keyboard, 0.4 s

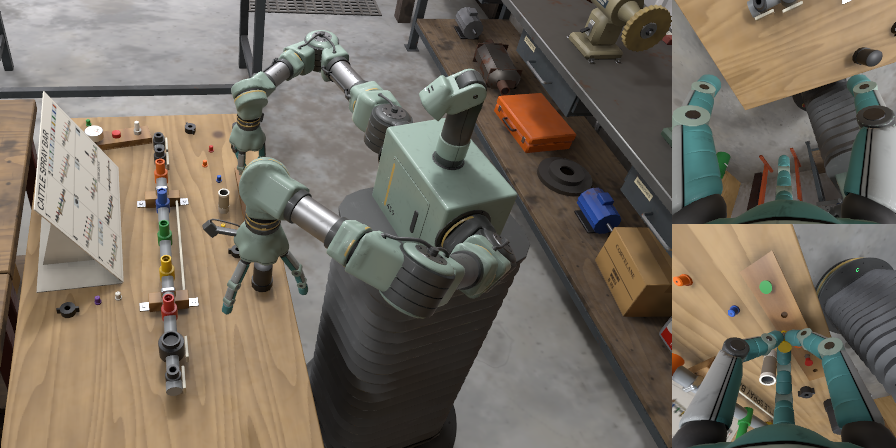R -92 1189 1380, 0 100 0, 71 0 -70, 5, tips 0 -9 146, 9 5 146, -10 6 146. L -21 941 784, 0 100 0, -39 0 92, 142, tips 0 82 147, 71 -41 147, -71 -41 147. Base. Camera 2154, 9 70 71, 99 -13 0

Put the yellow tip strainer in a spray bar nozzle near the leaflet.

R> a31 r39 s74 q2 x5 L> a1
